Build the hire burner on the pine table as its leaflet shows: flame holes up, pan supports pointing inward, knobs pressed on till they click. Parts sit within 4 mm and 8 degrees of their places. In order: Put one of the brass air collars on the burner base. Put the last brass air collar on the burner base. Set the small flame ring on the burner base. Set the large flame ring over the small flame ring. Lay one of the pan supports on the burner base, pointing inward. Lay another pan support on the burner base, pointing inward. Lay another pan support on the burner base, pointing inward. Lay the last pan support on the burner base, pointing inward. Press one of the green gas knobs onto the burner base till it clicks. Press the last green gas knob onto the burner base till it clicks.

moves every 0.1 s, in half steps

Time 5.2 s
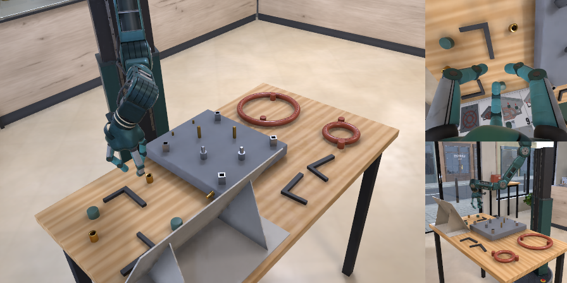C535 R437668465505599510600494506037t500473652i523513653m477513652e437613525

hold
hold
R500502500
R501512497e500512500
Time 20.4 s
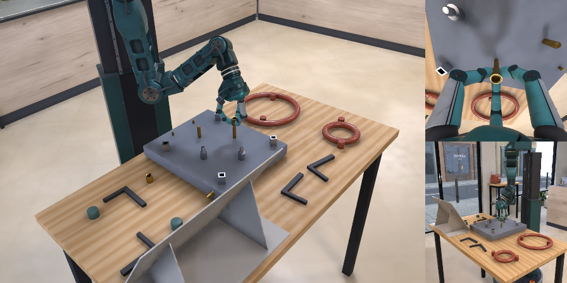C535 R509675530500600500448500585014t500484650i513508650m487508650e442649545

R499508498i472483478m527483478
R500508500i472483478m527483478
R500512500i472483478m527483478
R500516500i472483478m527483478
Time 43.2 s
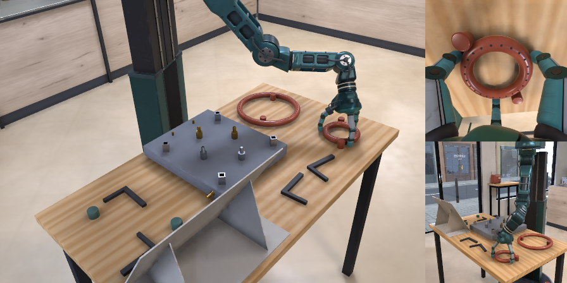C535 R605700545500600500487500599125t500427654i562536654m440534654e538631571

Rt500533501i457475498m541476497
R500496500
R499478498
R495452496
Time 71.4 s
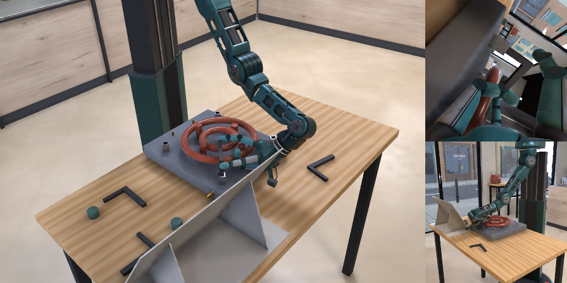C535 R501682484402518499482402502108t500528606i569540654m431540654e518631535

Rt500500497i499499499m501500499
hold
hold
Rt500501501
Rt500501502
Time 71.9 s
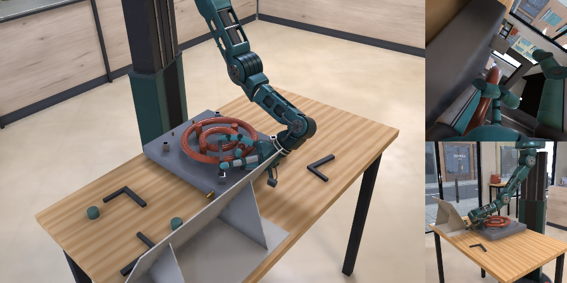C535 R501682484402518499482402502107t500529604i568539653m432539653e518631535

Rt500500501
R503498501t500499498
R512488500t500499497
R522474501
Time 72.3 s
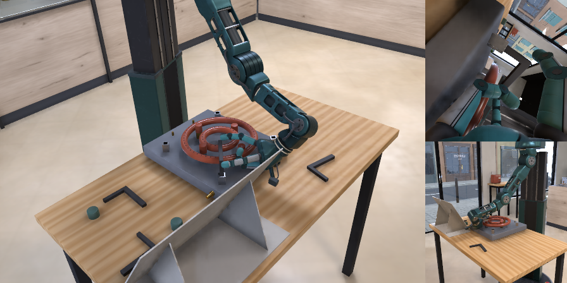C535 R503681484402518499482402502107t500528602i568539653m432539653e519630535

R526456500
R524446501
R514442500
R506448501
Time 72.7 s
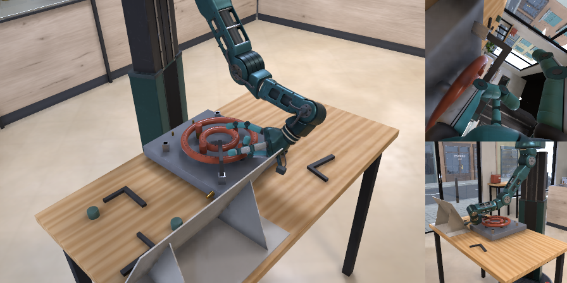C535 R507671484402518499482402502107t500528602i568539653m432539653e520631536

R501466502t500500501
R500486500
Rt500500502
Rt500501502
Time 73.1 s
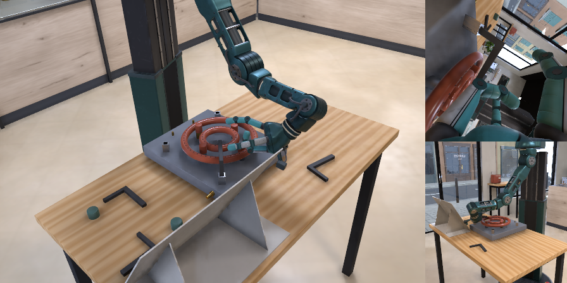C535 R507667485402518499482402502107t500528603i568539653m432539653e519631536

hold
hold
R510506496505490497500t500473535i496498500m504497500
R522510493513478494500t500443548i491495500m509495500
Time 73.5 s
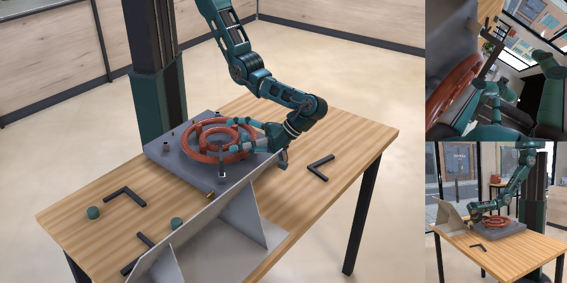C535 R508667484402519497481402500104t500526612i567539653m433539653e519631537

R535518492524464492500i491495500m510494500
R545522489531454493500i491495500m509495500
R548524486531448493500t500453504i491495499m510494499
R550524485531446493500t500458500i491495500m510494500
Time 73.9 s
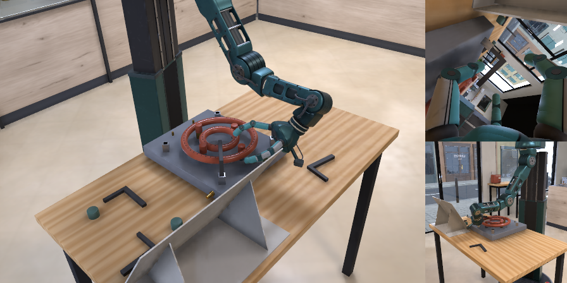C535 R516672481408526472480405475091t500467654i555532653m445532653e521633541

R548524486532446494500t500473498i491495500m510494500
R548524486531448497500t500499498i490494500m511494500
R546522488531448500500t500512499i490494500m510494500
R545520486531446500500t500513500i490494500m510494500
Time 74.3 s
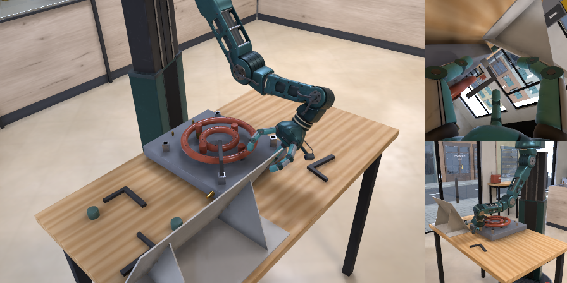C535 R528678477427539444496415447084t500447652i543525653m459524652e521635545

R544520487529446501500t500510500i490494500m510494500
R544520487530446503500t500511500i489494500m510494500
R542518488529444505500t500512500i489494500m510494500
R540514489528444506500t500512500i489494500m510494500
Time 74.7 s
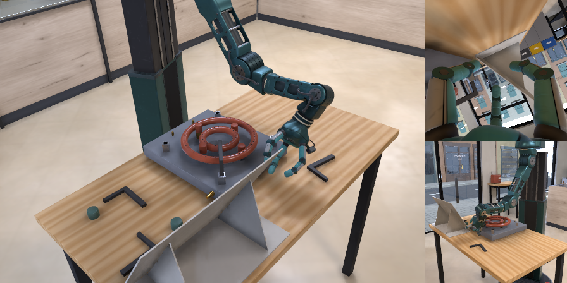C535 R538682474451551429522429433056t500461653i531518653m470517653e520636547

R538514493526444507500t500512500i495497500m504497500
R536512494525444506500t500505500i495497500m504497500
R535510495526444507500t500505500
R533508493524444508500t500503499i495497498m505497498
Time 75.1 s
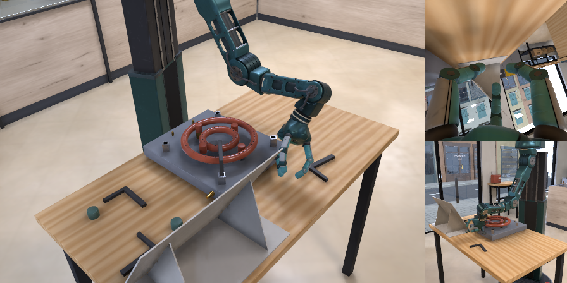C535 R546685473478563425552443437042t500469653i525514653m475514653e519637549

R533508496522444512500t500510497i488493495m512493495
R529508498520444513500t500502499i498499499m502499499
R529506501520442513500t500506499i493496498m506496498
R527504502519442512500t500497502i506504503m494504503
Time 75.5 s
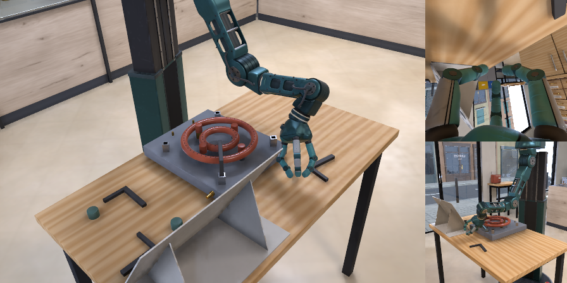C535 R553686473502573431579457457027t500476651i518510650m482510650e517638549

R525504506517442513500
R524502508516442514500
R524502511513442518500
R522500512511442517500
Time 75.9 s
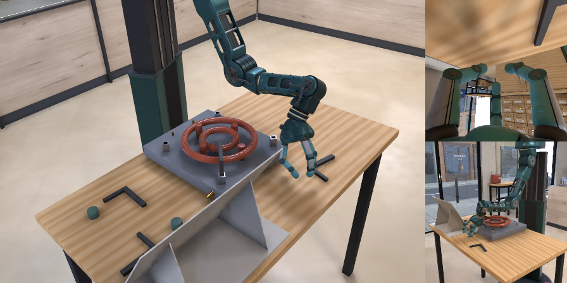C535 R558687475519581444595470489038t500473653i524514653m476514652e516639550

R519500516511442517500
R518500517508440516500
R516500518506440517500
R517500520506440517500
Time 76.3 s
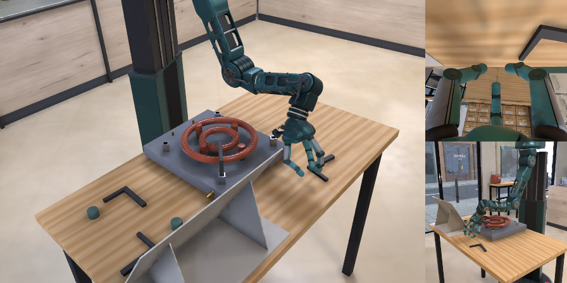C535 R562687479530586460594481529038t500473653i524514653m476514652e514640552

R515498521504442518500
R515498524504442518500
R515498524503442520500
R515498524502440518500
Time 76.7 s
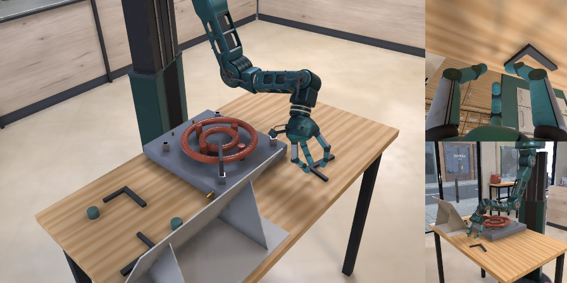C535 R565687484531591473579490560038t500473653i524514653m476514652e512641553

R513498525502440518500
R511498526500440519500
R513498528500442519500
R513498528500442519500
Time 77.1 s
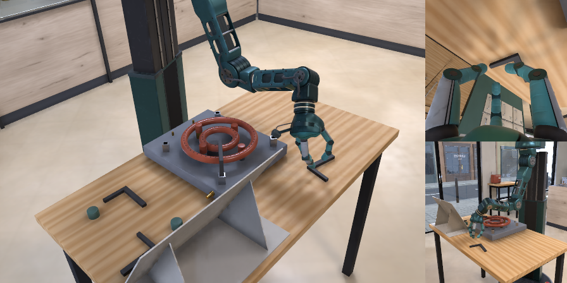C535 R568686490526596488543500590038t500473653i524514653m476514652e511642555

R514498527499442517500
R513498528499440517500
R510498527499440517500
R510500527497440518500
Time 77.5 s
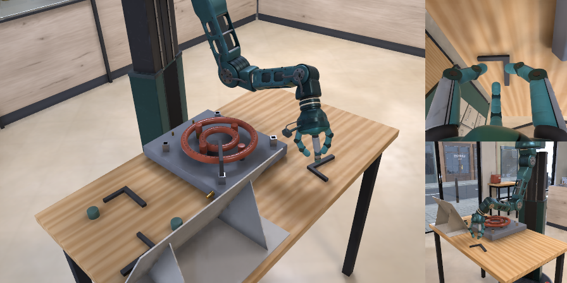C535 R570686496517599496501504600038t500473653i524514653m476514652e511643557

R510502527497442518500
R510502527499442517500
R511504526499442517500
R510508524499444517500
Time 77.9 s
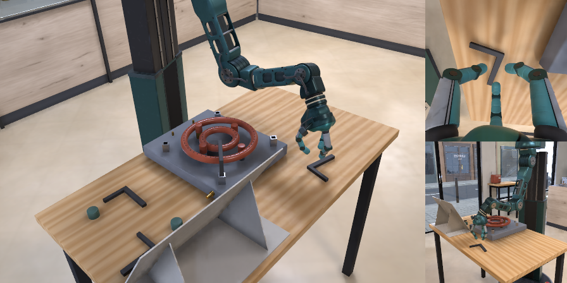C535 R572687502505600499460503591038t500473653i524514653m476514652e511643558

R506518517500460512500
R501524509501480506500
R499518503501492502500
R500506500500498500500
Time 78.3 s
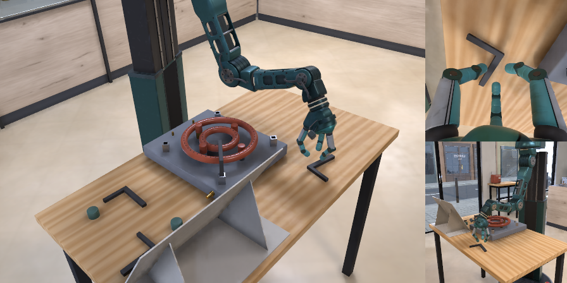C535 R572691503500600500446500584038t500473653i524514653m476514652e511643558

hold
hold
R500518500
R498534501
R498542501
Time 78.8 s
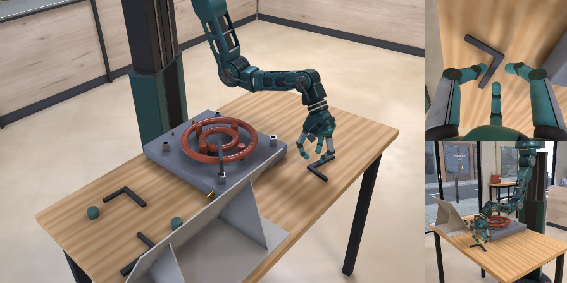C535 R572694503500600500447500585038t500473653i524514653m476514652e511643558

R500538500
R500530500
R500520500
hold
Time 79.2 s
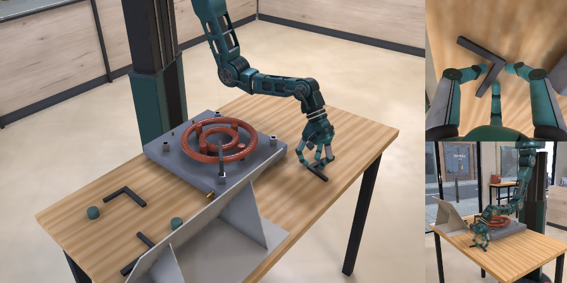C535 R572700503500600500447500585038t500473653i524514653m476514652e510643559

hold
hold
Rt500503500i497498500m502499500
Rt500509500i492496500m507496500
Rt500512500i489494500m510494500
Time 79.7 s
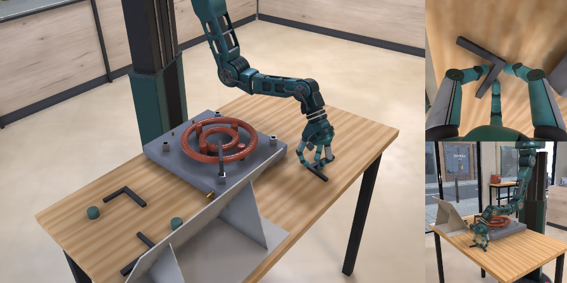C535 R572701503500600500447500585033t500476653i522512653m478513653e510643559

Rt500508500i493496500m508495500
Rt500507496i490494495m509495495
Rt500517489i479488485m521488486
R500498500t500527483i469482475m530482476
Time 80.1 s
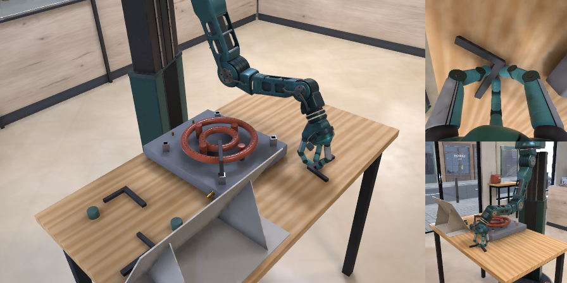C535 R572701503500600500447500585014t500479652i511506649m489506649e510643559

R501474502t500529482i473484478m527484479
R503446508504498500500t500532480i480488485m519488485
R508420535514494496500t500532481i484489488m515490488
R511408566525490494500t500532482i479488483m521488483
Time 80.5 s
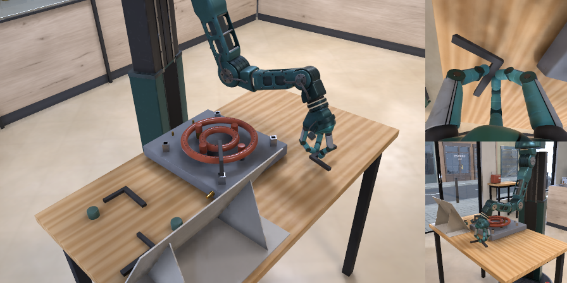C535 R573692506501600504446497584008t500477653i506504647m494504647e511643559

R514414595532486492500i479488482
R516426608536482489500
R517436614539480490500
R517440614540480489500
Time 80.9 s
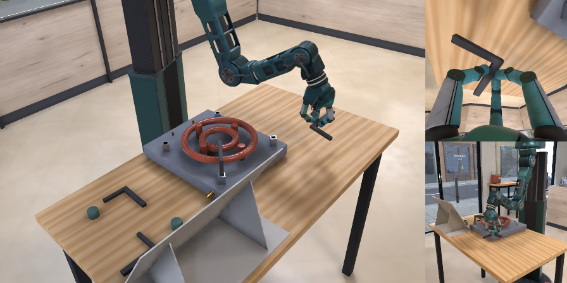C535 R576676528506596527436482575008t500477653i506504647m494504647e511643560

R518442616542480488500
R517442617542480488500
R517442617541480486500
R516444613539480487500
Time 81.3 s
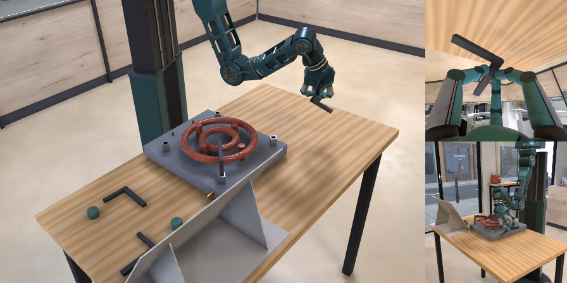C535 R579662556507582557423469555008t500477653i506504647m494504647e513643561

R512452599535484488500
R511460578527488490500
R507476545517492494500
hold
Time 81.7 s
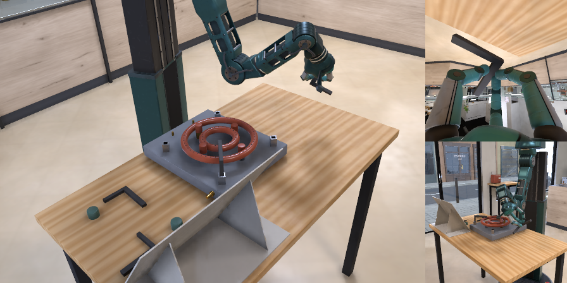C535 R581655570506572569417465544008t500477653i506504647m494504647e513643563

hold
hold
hold
B496500493
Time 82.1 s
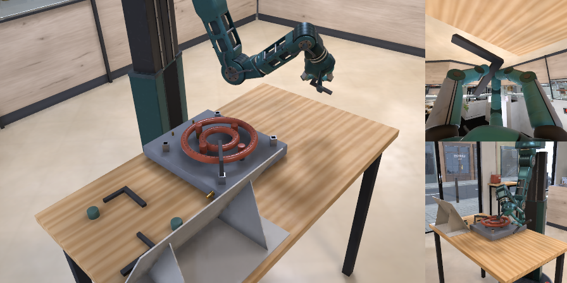C535 R581655569506571570417465543008t500477653i506504647m494504647e513643563

B488500481
B478501468
B470501459
B463501452
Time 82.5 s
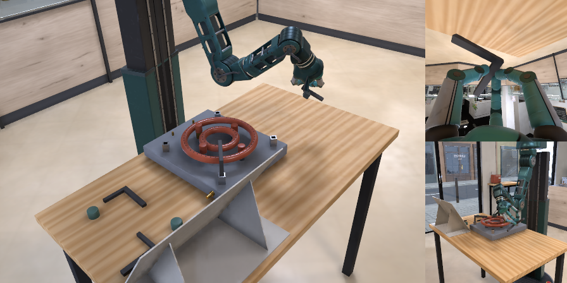C535 R572656561513571569422464551008t500477653i506504647m494504647e504643561

R494496501 B458501443
B454502433
R500500500500502500500 B451502426
B450503424
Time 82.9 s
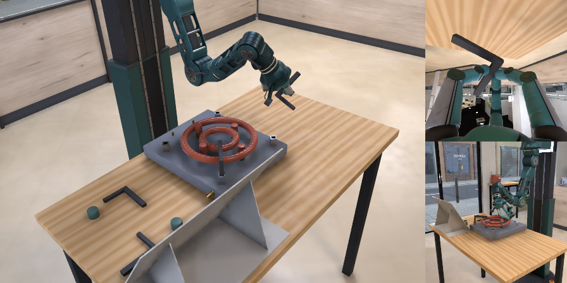C535 R545656548528571564436464568008t500477653i506504647m494504647e482643563

B451503425
B454502428
R501498502 B458502436
B463501442
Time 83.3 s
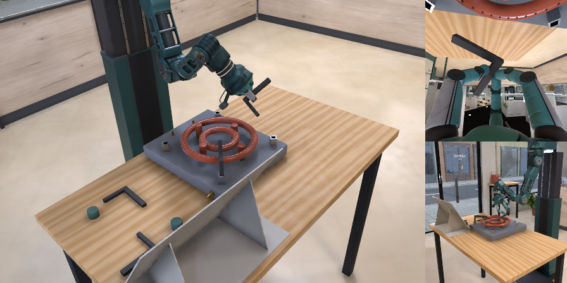C535 R519655542541571557451465580008t500477653i506504647m494504647e460643570

B470501452
B478500465
R502500499 B487500479
R503500498500498500500 B495500489
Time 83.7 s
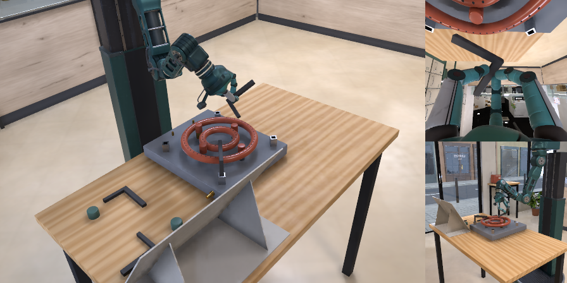C535 R507655542546571553458465583008t500477653i506504647m494504647e449643575

R506502499 B499500487
B498500476
R499500498 B495500461
B493500450
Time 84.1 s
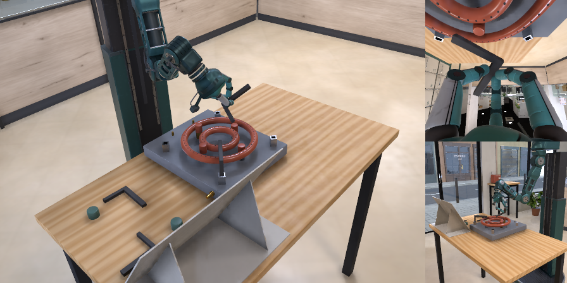C535 R502656536549571550464464586008t500477653i506504647m494504647e446643574

B492500440
B491500432
B490501425
R501500497 B489501422
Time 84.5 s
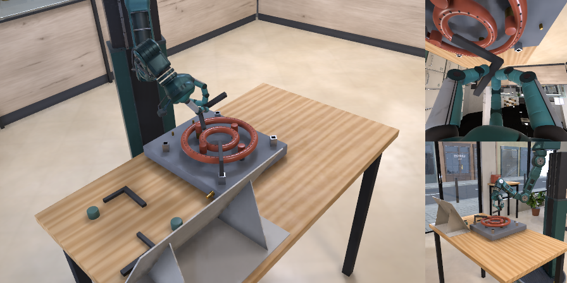C535 R481656526558571539482465592008t500477653i506504647m494504647e435643574

B489501421
B490501424
B490501429
B491501436
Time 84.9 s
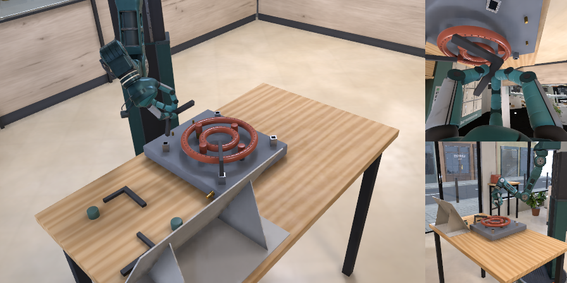C535 R458655520565571526502465594008t500477653i506504647m494504647e423643577

B492500445
B494500456
R503498501 B496500469
B498500482
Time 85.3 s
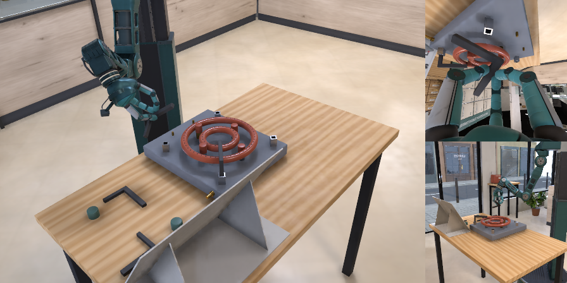C535 R445655519568571518512465593008t500477653i506504647m494504647e416643579

hold
R502500499
hold
hold
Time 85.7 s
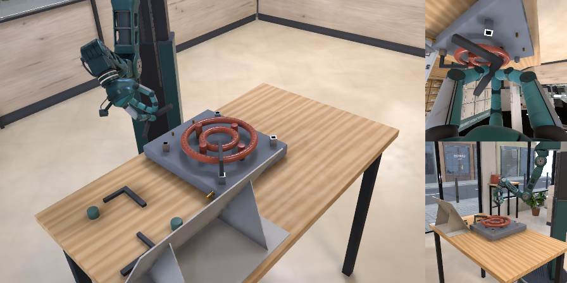C535 R445656518568571518513465593008t500477653i506504647m494504647e416643580

hold
R521496515506504491500
R548496531513508480500
R579494552523512469500
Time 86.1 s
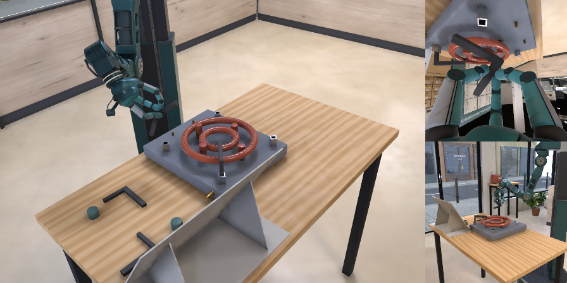C535 R451655522575564520513457590008t500477653i506504647m494503647e417644582

R597490564531518462500
R598488571537522461500
R590490569539524461500
R580492563544524465500
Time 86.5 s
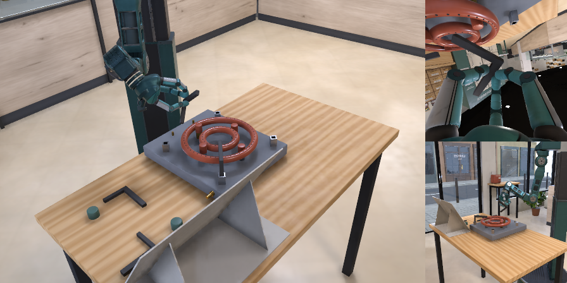C535 R472652537591536520511432573008t500477653i506504647m494503647e420648596

R571496557547524470500
R562502551551522475500
R555510546553520479500
R547516541554520481500
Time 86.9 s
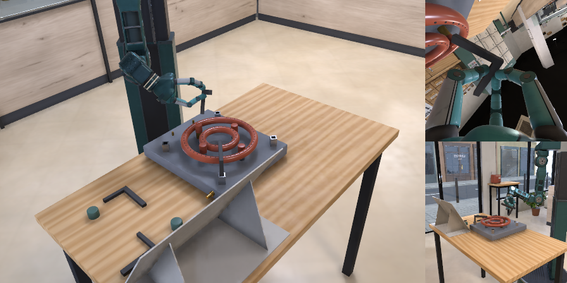C535 R485653547598513514507409541008t500477653i506504647m494503647e420649608

R542518540553520483500
R538522538555518487500
R535528533552516489500
R523534521535510492500
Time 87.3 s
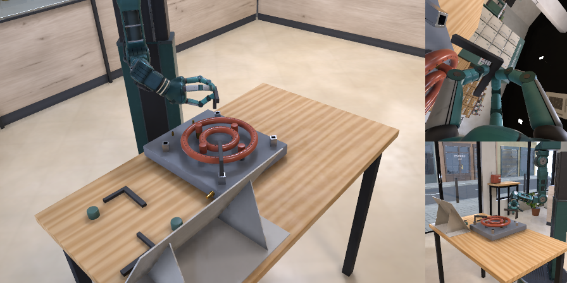C535 R492658554600501503501400505008t500477653i506504647m494503647e419649615

R510534513517504497500
R502522503
R500508500502500499500
hold
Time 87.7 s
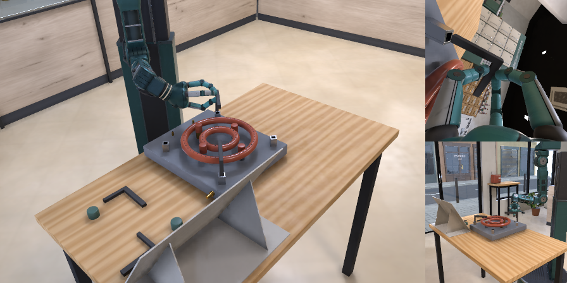C535 R493662555600500503500400500008t500477653i506503647m494503647e418649617

hold
hold
R501502502500504496500
R502506499498508489500
R500510500
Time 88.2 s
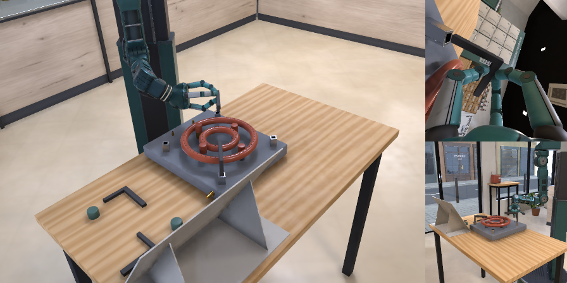C535 R493662555600495499495400501008t500477653i506503647m494503647e418649619

R500510500
R500510500
R500512500
R498516501
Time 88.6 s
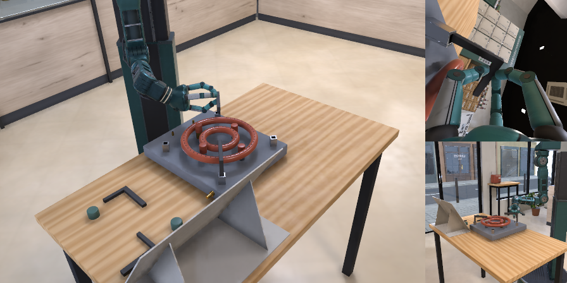C535 R493663554600494499494400501008t500477653i506504647m494503647e418648619

R500500500500500500500
hold
R503500501
hold
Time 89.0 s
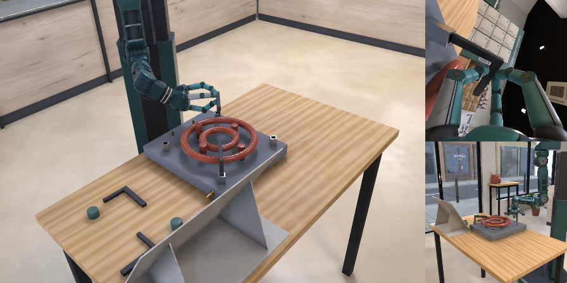C535 R493663554600494499494400501008t500477653i506504647m494503647e418649619

hold
hold
R499494503501500502500
R501490502
